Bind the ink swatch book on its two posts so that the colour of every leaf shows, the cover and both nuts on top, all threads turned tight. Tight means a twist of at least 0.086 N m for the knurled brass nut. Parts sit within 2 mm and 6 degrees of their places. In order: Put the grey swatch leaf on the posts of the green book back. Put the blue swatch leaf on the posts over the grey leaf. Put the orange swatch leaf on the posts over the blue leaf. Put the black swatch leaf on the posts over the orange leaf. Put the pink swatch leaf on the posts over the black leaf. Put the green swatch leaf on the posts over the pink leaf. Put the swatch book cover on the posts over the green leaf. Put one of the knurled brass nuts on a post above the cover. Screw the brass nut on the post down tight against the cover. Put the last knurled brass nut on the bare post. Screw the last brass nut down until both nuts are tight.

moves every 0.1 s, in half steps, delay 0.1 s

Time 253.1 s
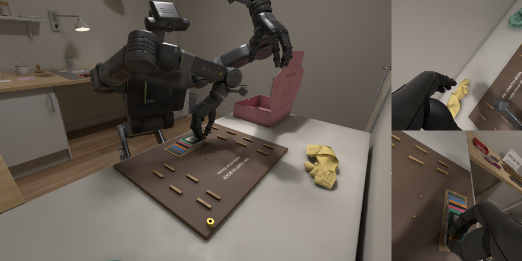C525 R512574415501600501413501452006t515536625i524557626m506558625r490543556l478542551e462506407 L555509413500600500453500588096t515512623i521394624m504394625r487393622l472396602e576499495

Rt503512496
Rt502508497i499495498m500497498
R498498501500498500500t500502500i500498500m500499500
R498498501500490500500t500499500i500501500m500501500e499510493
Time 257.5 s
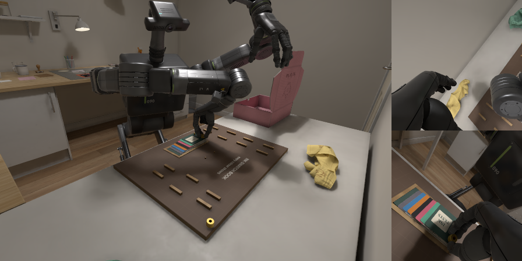C525 R512574415500600500419500559010t515534625i524559626m507559626r490541566l479540559e459524396 L555509413500600500453500588096t515512623i521394624m504394625r487393622l472396602e576499495

R497498500499564498500t502510496i499495498m500494497l501500497
R496498501499588498500m500494498r500500497e444500461
R496498501500604500500t501510497i499494499r500500497l501500498e424490457
R496496501502614499500t501512497m500494498l500500498
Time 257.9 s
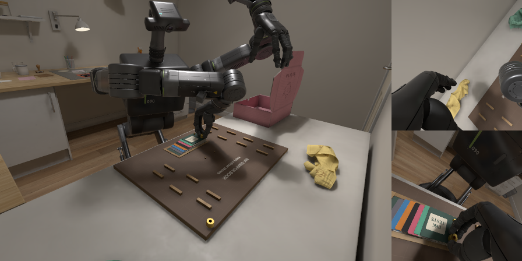C525 R512574414499600499459501591007t516536624i524559625m506558625r490540562l479540556e447523389 L555509412500600500453500588096t515512623i521394624m504394625r487393622l472396602e576498495

R496498501502614499500t501514496i499493498m500493497r500500497l500500498e400484459
R496498501502614499500t501515495l500500498
R495498504499614498500r500501497l500501498e403450485
R495498504499612498500r500501497l500501498
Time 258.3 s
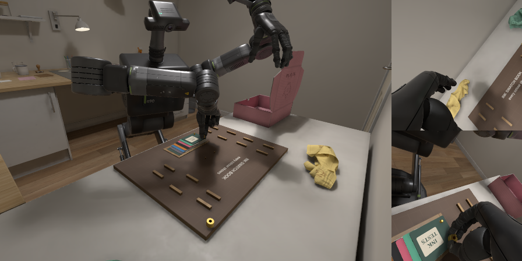C525 R511574414499600500540501592007t515536624i524558625m507557625r490540559l479540554e427517383 L555509412500600500453500588096t515512623i521394624m504394625r487393622l472396602e576499495

R495498504500610497500e441402526
R498498504500604497500
R500498506500594500500r499501499l500501499
R500498506500578500500e539360614
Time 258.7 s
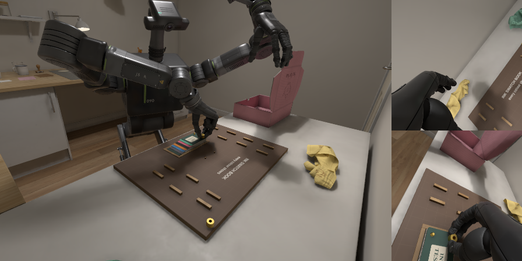C525 R511574415499600500593501537007t515536624i524557625m507557625r490541557l479541552e420492393 L555508413500600500453500588096t515512623i521394624m504394625r487393622l472396602e576498496

R497498503499552498500
R496498501499530498500r500501499
R498498501500518500500
R498498501500516500500
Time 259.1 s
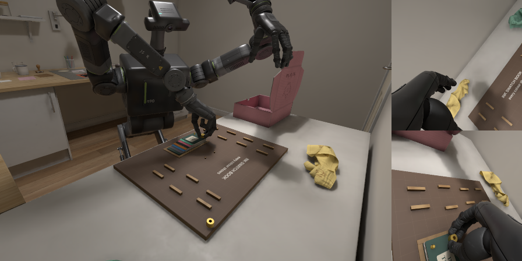C525 R511574415500600501600500503007t515536624i524557625m507557625r490542556l478542551e427476410 L555509413500600500453500588096t515512623i521394624m504394625r487393622l472396602e576499495

R498498501500516500500
R498498501498516501500
R498498501498516501500
R498498501499518498500e523482543
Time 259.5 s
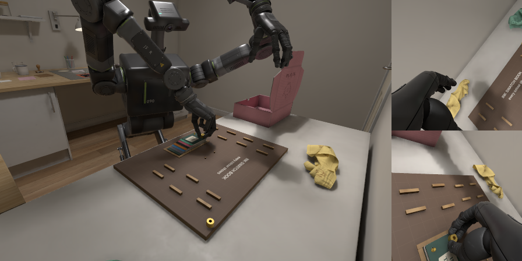C525 R511574415499600501600501491007t515536624i524557625m507557625r490543556l478542551e432471420 L555509412500600500453500588096t515512623i521394624m504394625r487393622l472396602e576499495

R497498503500516500500
R495500504501516502500e513494521
R497500503500518500500e506498508
R498498501500518500500
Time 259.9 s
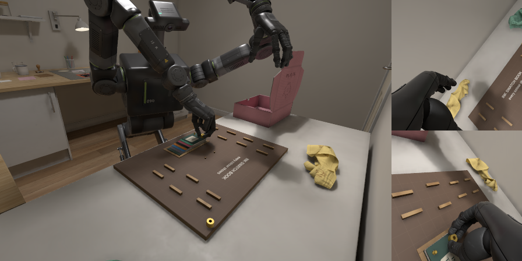C525 R511574415499600501598501479007t515536624i524558625m507558625r490543556l478542551e434469425 L555509412500600500453500588096t515512623i521394624m504394625r487393622l472396602e576499495

R498498501500518500500e497506484
R500498503500534500500e493516467
R501500502499564498500e498524457
R501498502499588498500e520530462
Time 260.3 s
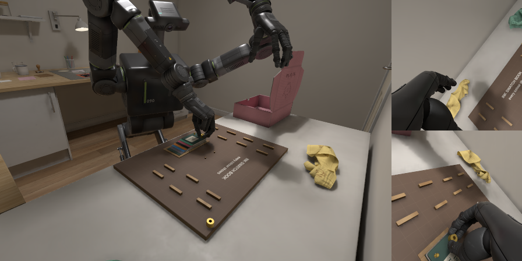C525 R511574415499600500591501458007t515536624i524557625m507558625r490543556l478542551e433471420 L555509412500600500453500588096t515512623i521394624m504394625r487393622l472396602e576499495

R501498502500604500500e543540464
R501498502500610500500e562552465
R500500503500616500500e573570462
R498500501500616500500e576586459
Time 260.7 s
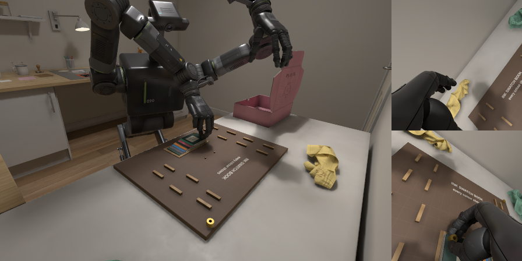C525 R512574415501600500538500407007t515536624i524557625m507558625r490543556l478542551e444482413 L555509413500600500453500588096t515512623i521394624m504394625r487393622l472396602e576498495

R498500501500616500500e573602456
R498498501501614502500e568612460
R498500501501614502500e562620465
R497500500501610502500e550606478
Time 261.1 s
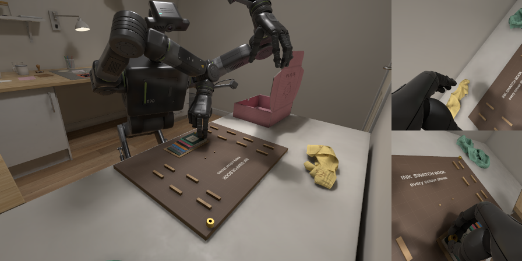C525 R512574415501600500456500410007t515536624i524557625m507558625r490543556l478542551e458504404 L555509412500600500453500588096t515512623i521394624m504394625r487393622l472396602e576499495

R496500501501588502500
R496502501501564502500e522484529
R497500500500536500500e512454539
hold
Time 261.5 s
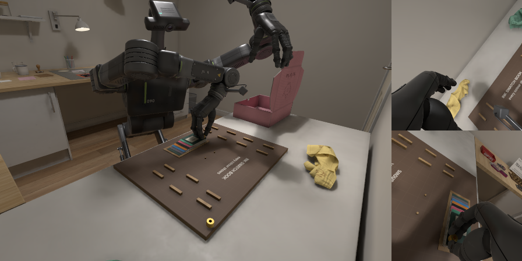C525 R512574415500600499414500449007t515536624i524557625m507558625r490543556l478542551e463505408 L555508412500600500453500588096t515512623i521394624m504394625r487393622l472396602e576498495

hold
hold
hold
Rt502512496i499495498m499494497
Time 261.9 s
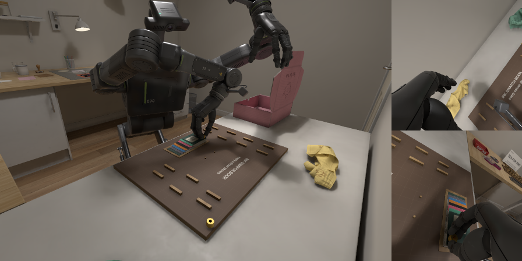C525 R512574415500600500413500451007t515536624i524557625m507558625r490543556l478542551e463505408 L555509412500600500453500588096t515512623i521394624m504394625r487393622l472396602e576498495

R497498500500494500500t501504499i499498499m500497499e499510493
R496498501500474500500t500499500i500501500m500501500e496520480
R496498501500452500500t500499500i500501500e487524472 Le500502497
R496498501500422500500t500499500i500502500m500502500
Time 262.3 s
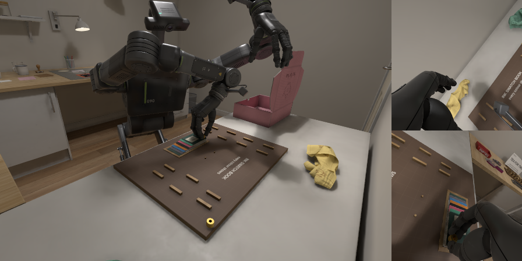C525 R512574415500600500420500440009t515534624i524558625m506558625r490543556l478542551e461508405 L555509413500600500453500588096t515512623i521394624m504394625r487393622l472396602e576499495

R497498503502396499500t500498500i500503500m500503500e459508461
R497498503500386500500t499497500i500504500m500504500
R497498500500384500500e437488459
R497498500500384500500r500499502l500499502
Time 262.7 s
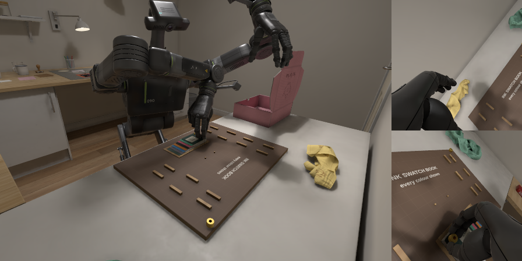C525 R512574415500600500482500402016t515531624i524562625m506562625r490543556l478542551e451507397 L555509413500600500453500588096t515512623i521394624m504394625r487393622l472396602e576498495

R496498501500382500500t500499500i500501500r500499504l501498503
R497496503500382500500r500497505l501498505
R497496503500382500500r500499506l500499503
R497498500502388499500r500500504e404540458
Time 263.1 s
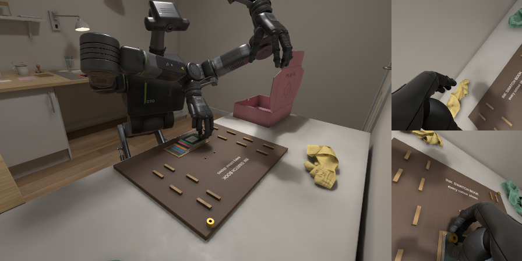C525 R511574415499600500563501423018t514530624i524563625m506563625r490540561l479539555e431511386 L555509412500600500453500588096t515512623i521394624m504394625r487393622l472396602e576499495

R499500498502394499500r500501503l500500502
R497498500502406499500r500500502
R499498498502414499500r500500502e455534484
R499498498502416499500l501500502
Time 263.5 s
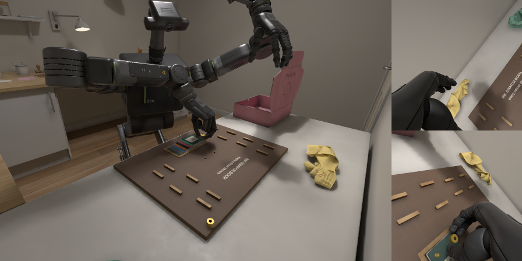C525 R511574415499600500599501487018t514530624i524563625m506563625r490541565l478539557e417518380 L555509412500600500453500588096t515512623i521394624m504394625r487393622l472396602e576499495

R499498498502420499500r500500501
R499498498500418500500e509564489
R499500498500416500500l500500501
R498500501500410500500
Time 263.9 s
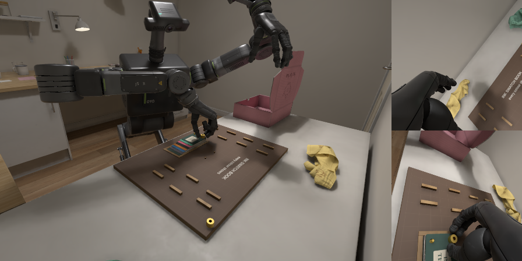C525 R511574415499600500589501545018t514530624i524563625m506563625r490540566l479539559e418530378 L555509412500600500453500588096t515512623i521394624m504394625r487393622l472396602e576499495

R498498501500402500500
R500498503500392500500e580532516
R498498501499388498500
R498498501499384498500
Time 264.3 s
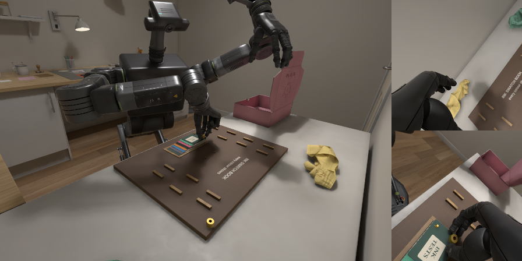C525 R511574415499600500536500593018t514530624i524563625m506563625r490540566l479539560e433537381 L555509412500600500453500588096t515512623i521394624m504394625r487393622l472396602e576498495

R498498501500380500500e607494545
R498498501498380501500e599460552
R498498501497384500500e586430555
R498498501497396500500e568440552
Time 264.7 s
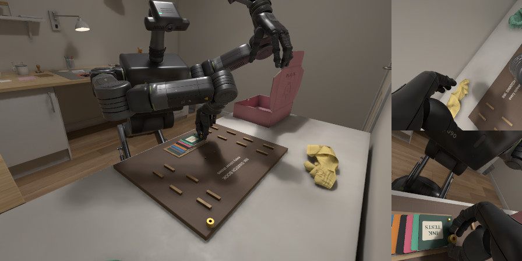C525 R512574415500600501452500588018t514530624i524563625m506563625r490540566l479539560e453531391 L556509412500600500453500588096t515512623i521394624m504394625r487393622l472396602e576499495

R499496498497420500500e548456544
R496498498500452500500e529468528
R496498498500480500500
hold
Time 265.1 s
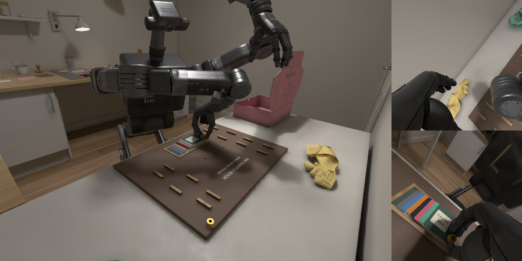C525 R511574415500600500416500554018t514530624i524563625m506563625r490540566l479539560e459523397 L555509413500600500453500588096t515512623i521394624m504394625r487393622l472396602e576498495

hold
hold
Re504490505
Re506474510
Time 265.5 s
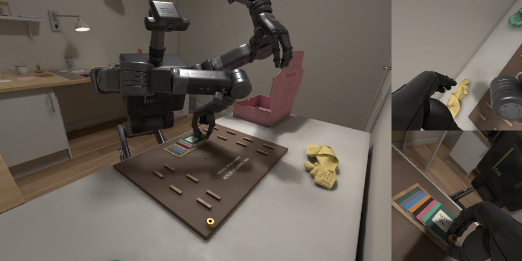C525 R512574415500600500416500554018t514530624i524563625m506563625r490540566l479539560e460522398 L555509412500600500453500588096t515512623i521394624m504394625r487393622l472396602e576498495

R498498501e506462516
Re506460519
Rt501503500i500498500m500496500e506470516
R497498500t501505500i500496501m500495500
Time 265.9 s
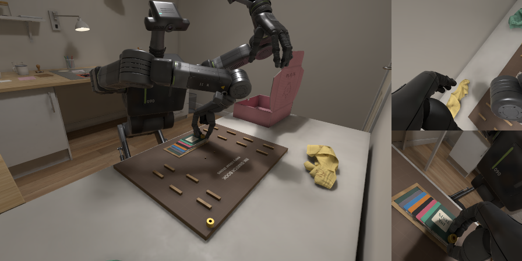C525 R512574415500600500416500554018t514530624i524563625m506563625r490540566l479539560e460514401 L555509413500600500453500588096t515512623i521394624m504394625r487393622l472396602e576498495

R496498498499502498500m500494500
Rt500505500i500495500m500494500e499514493
R497498500500506500500t500499500i500493500m500499500
R498498501500514500500t500501500i499496500m500498499e498524488
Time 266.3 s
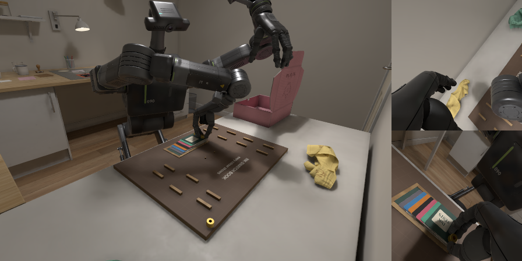C525 R512574415500600500416501555010t515534625i524559626m507558626r490540566l479539560e459515400 L555509412500600500453500588096t515512623i521394624m504394625r487393622l472396602e576498495

R498498501500524500500t501508497i499496498m500495497r500500499l500500499e492534481
R499500498500546500500t501515496i498495497m499493497r500500497l500500497e476544468
R497498500500568500500t502518494i498492496m499492496l501500497e461542460
R494498500500590500500t502511497i498494498m499494498r500500497e440538451
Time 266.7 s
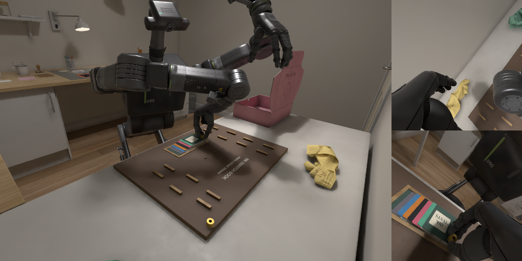C525 R512574414500600499433500574007t514536624i524557626m506557625r490540564l478539558e454523394 L555509412500600500453500588096t515512623i521394624m504394625r487393622l472396602e576499495

R496498501500606500500r500500497l501501498
R496498501500612500500l501500498e407502453
R496498501500614500500t503512496i499493497m500493497r500500497l500500498
R496498501499614498500t503514495i499492497r500500497l500500498e399470471
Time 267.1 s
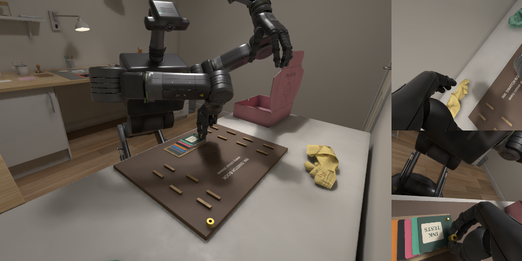C525 R511574414499600499504501600006t514536624i524557626m506557626r490540561l479540555e436524384 L555509412500600500453500588096t515512623i521394624m504394625r487393622l472396602e576499495

R497498503499614498500t503515494m500492496l500500498
R495498504500610497500t503515495i498492497r500501497l500501498e425434501
R495498504502604499500l500501498
R497496503502592499500e467396536
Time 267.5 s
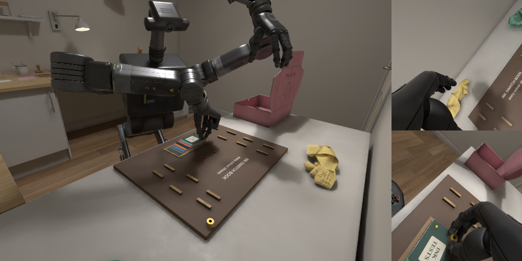C525 R511574415499600500575501566006t514536624i524557625m506557625r490541558l479540552e419511383 L555509412500600500453500588096t515512623i521394624m504394625r487393622l472396602e576499495

R498498504500582500500
R498498504499574498500t503512496i498494498m500494497r499501499l500501499
R498498504500558500500t503511496m500495498e535384591
R498496501500538500500t503513496m500494498r500502499
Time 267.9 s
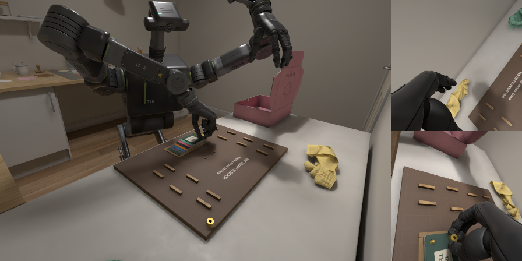C525 R511574415500600501599500513006t514536624i524557625m506557625r490542556l478541551e422485399 L555509412500600500453500588096t515512623i521394624m504394625r487393622l472396602e576499495

R498498501500526500500t503515495i498493497m500493497
R498498501500524500500i498492497r500501500
R498498501500524500500
R498498501498524501500t503512497i499495499m500495498
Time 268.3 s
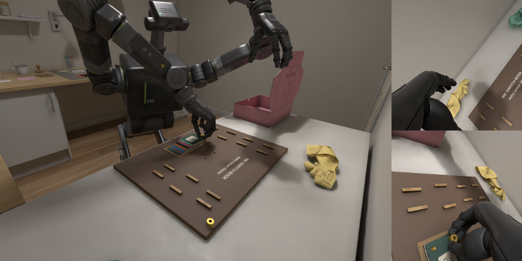C525 R511574415500600501600500493006t514535624i524557625m506556625r490543556l478542551e429474414 L555509412500600500453500588096t515512623i521394624m504394625r487393622l472396602e576499495

R498498501498524501500t503511497e539468574
R498498501500524500500t503512496i499494498e526482546
R497500503500524500500e508496512
R498500501500536500500t503514495m500494497e497508481
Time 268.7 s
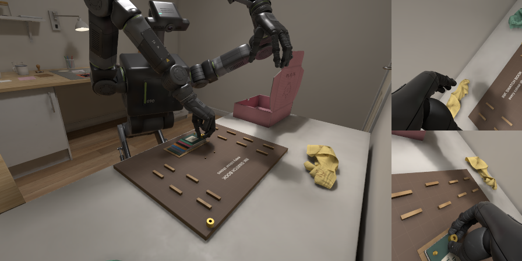C525 R511574415499600501597501476006t514535624i524557626m506557626r490543556l478542551e434469425 L555509413500600500453500588096t515512623i521394624m504394625r487393622l472396602e576498495

R498500501502562499500t503512496m500495497e499520462
R501498502499586498500t504513496m500494497e513528460
R501498502499602498500t504515495i498493497m500493497e536540462
R501498502500612500500t504516495e555552463
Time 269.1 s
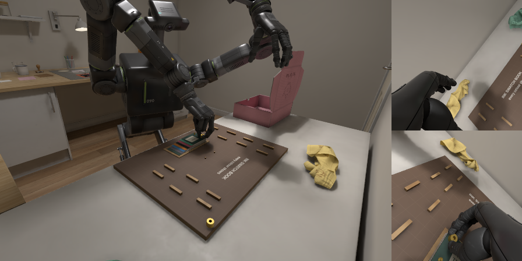C525 R511574415500600500574500433006t514535624i524557625m506557625r490543556l478542551e437474417 L555509412500600500453500588096t515512623i521394624m504394625r487393622l472396602e576499495

R501498502502616499500e568566460
R500498503501614502500m499493497e573582456
R500498503501616502500e574596458
R500498500501616502500e569610457
